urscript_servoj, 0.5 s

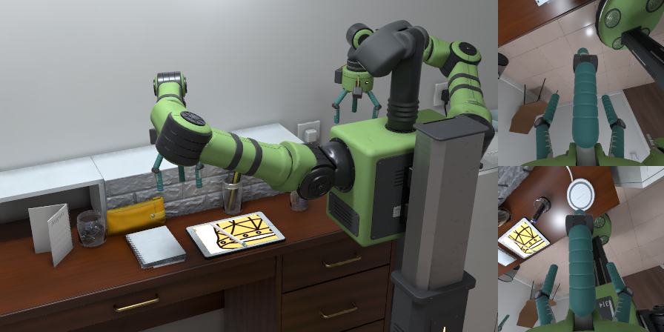R joints 112 36 -84 108 -67 102 -105, 405 -115 295, 0 1 -100, 0 -100 -1, 102. L joints 14 115 -5 113 -61 103 -153, 285 430 267, -24 3 -97, 13 -99 -6, 89. Torso joints 634. Camera -1083 867 993, 82 -37 -43, -41 -91 -1
servoj([1.9567, 0.6360, -1.4588, 1.8842, -1.1636, 1.7827, -1.8313]) # right
rq_move(0) # right
servoj([0.2399, 2.0007, -0.0851, 1.9678, -1.0651, 1.8029, -2.6753]) # left
rq_move(34) # left
set_torso([0.634])

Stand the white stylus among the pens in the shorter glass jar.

servoj([1.9436, 0.8591, -1.4400, 1.9516, -1.1777, 1.8536, -1.9761]) # right
servoj([0.0199, 1.8570, -0.1569, 2.1010, -1.2747, 1.6015, -2.4281]) # left
rq_move(49) # left
set_torso([0.635])
